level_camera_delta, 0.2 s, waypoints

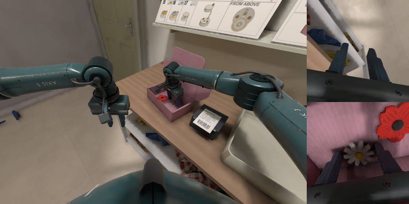R 119 446 491, 18 98 11, -54 0 84, 62. L -136 346 256, -2 100 0, -100 -2 0, 35. Base. Head 0 43. Camera 467, 0 68 73, 100 0 0

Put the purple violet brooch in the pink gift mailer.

R499496500500500500500 L500500500500500500501 B500500500
